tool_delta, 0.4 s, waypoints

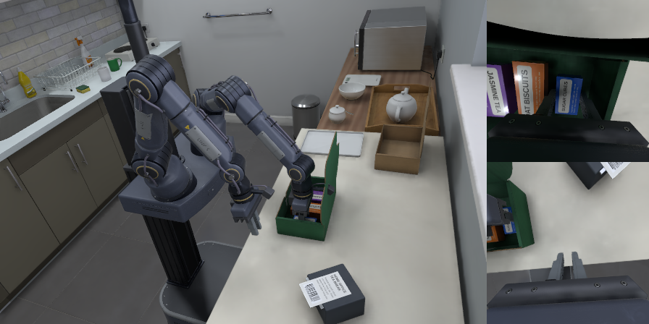R -71 764 782, 16 99 -6, -38 0 -93, 15. L 87 872 907, 0 100 0, -35 0 -94, 46. Base. Camera 899, -8 55 83, 99 14 0

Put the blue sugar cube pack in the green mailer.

R500500500500501500509 L500500501500500500506 B500501500
